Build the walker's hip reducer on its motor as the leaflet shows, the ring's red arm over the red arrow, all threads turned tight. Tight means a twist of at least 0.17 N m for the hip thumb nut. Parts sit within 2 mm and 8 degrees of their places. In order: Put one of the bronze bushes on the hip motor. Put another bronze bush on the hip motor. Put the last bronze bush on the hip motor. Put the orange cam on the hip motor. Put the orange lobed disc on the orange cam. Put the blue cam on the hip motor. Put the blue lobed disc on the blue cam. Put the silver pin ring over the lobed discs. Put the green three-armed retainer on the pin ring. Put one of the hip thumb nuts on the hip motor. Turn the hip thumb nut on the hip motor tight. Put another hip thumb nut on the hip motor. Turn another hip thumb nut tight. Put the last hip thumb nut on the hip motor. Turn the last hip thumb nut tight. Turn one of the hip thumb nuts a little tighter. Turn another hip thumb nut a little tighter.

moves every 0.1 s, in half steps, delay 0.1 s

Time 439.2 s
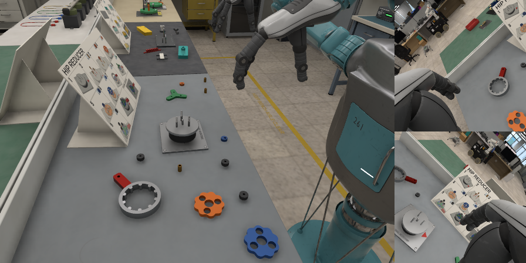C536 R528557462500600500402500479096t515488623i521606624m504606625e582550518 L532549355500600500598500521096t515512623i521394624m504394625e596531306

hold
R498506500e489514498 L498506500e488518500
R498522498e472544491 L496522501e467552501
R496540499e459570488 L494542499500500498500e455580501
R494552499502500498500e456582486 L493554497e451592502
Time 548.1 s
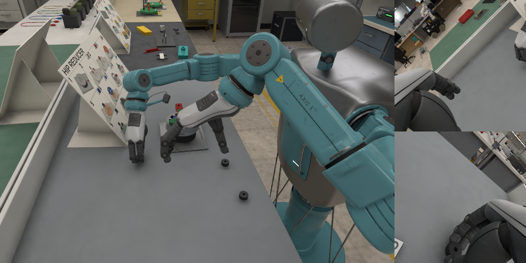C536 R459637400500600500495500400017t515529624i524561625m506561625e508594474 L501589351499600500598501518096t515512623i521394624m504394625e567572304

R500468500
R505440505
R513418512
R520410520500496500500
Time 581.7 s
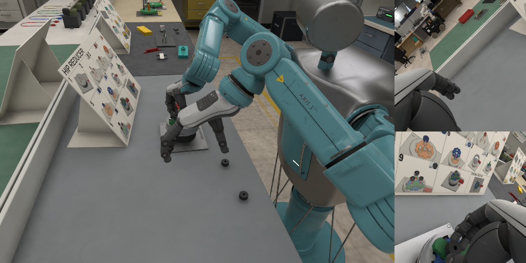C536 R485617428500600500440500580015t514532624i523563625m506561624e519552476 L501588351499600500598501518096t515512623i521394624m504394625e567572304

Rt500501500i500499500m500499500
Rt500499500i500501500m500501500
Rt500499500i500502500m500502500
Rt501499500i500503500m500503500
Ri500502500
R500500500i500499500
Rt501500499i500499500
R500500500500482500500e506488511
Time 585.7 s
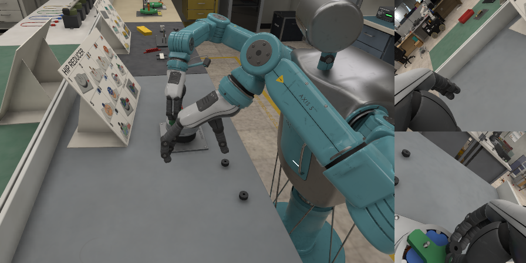C536 R484617429500600501468501405015t515532624i523562624m506561624e517571518 L501589351499600500598501518096t515512623i521394624m504394625e567573304

R500500498498594500500e509446472
R500500498498596500500
R500498500498602500500e497452435
R498500498500612498500
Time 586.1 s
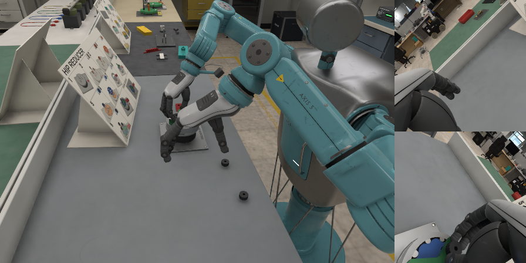C536 R485617429500600500415500447015t515532624i523562624m506562624e519560513 L501588351499600500598501518096t515512623i521394624m504394625e568572304

R498500498500618500500e494458391
R498498500500620500500
R498498500500620500500
R500500500502618500500e502496389
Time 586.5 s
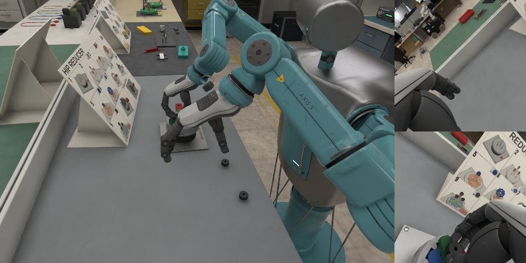C536 R485617429500600499404500528016t515531624i523562624m506561624e518552493 L501588351499600500598501518096t515512623i521394624m504394625e567572304

R500500500502592500500
R500498500502546500500e507496456
R500498500500514500500
hold
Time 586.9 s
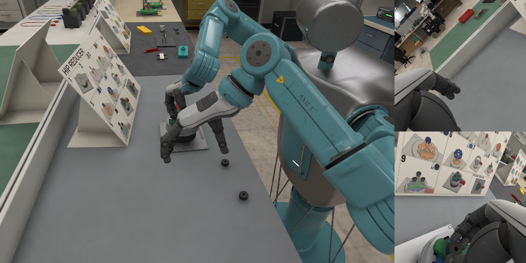C536 R485617428500600500440500580016t514531624i523562624m506561624e519551476 L501589351499600500598501518096t515512623i521394624m504394625e567572304

Rt503514496i500495499
Rt502507498i500497499m500497499
Rt499500500i499500500m500499500
Rt500499500i499501500m500501500
R500500500t500499500i500502500m500502500
Rt500499500i500502500m500502500
hold
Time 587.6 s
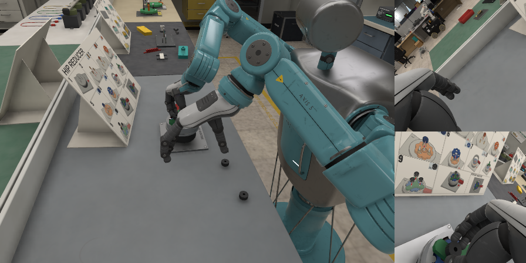C536 R484616428499600500440500580020t514529624i523564625m506563624e519551476 L501589351499600500598501518096t515512623i521394624m504394625e567572304

hold
Ri500499500
R500500500500474500500
R498500500500428500500
R498500502500394500500t501499500i500501500m500502500
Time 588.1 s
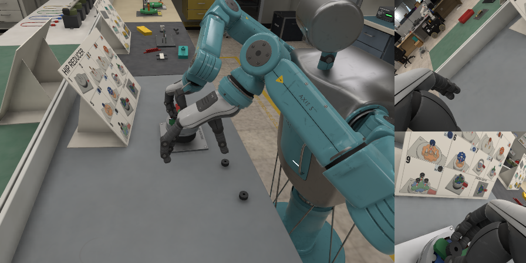C536 R484617428500600500429500571020t514529624i523564625m506564625e519551477 L501589351499600500598501518096t515512623i521394624m504394625e567572304

R500500502500384500500e502504608
R500500500500382500500t500499500
R502500500500382500500e506532609
R500500502500386498500
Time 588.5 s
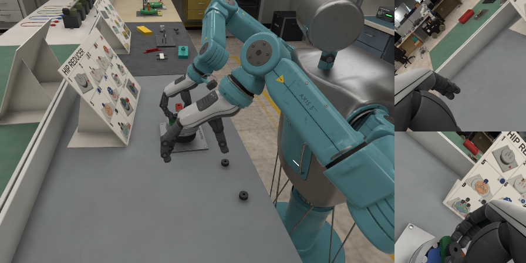C536 R485617428500600500402500482023t515527624i523565625m506566625e519554504 L501589351499600500598501518096t515512623i521394624m504394625e567572304

R498500500500394498500i501501500m500501500
R498498500498400500500t500499500i501502500e502548559
R500500500498406500500i501502501
R498500500498410500500m500501501e484568520
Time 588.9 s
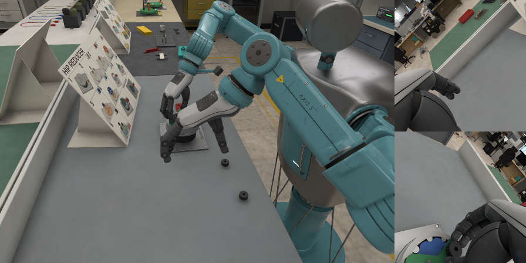C536 R485617429500600501440500420025t515527624i524567625m506567625e520564518 L501588351499600500598501518096t515512623i521394624m504394625e567573304

R496500499500408498500
R496502501500404498500
R500500500500400500500
R500500500500392500500
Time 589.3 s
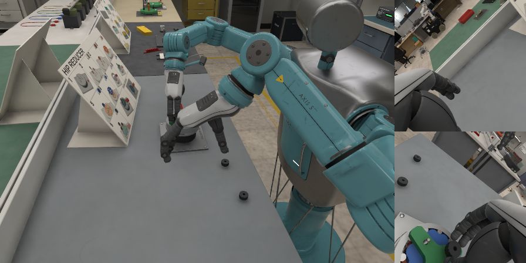C536 R484616429500600500506500400026t515526624i524567626m506568626e514577514 L501589351499600500598501518096t515512623i521394624m504394625e567572304

R500500498500386500500
R500502498500382500500
R502502498500392502500t501503501i500496500m500496500e481500387
R502500498502434502500t501504501i500494500m500494500
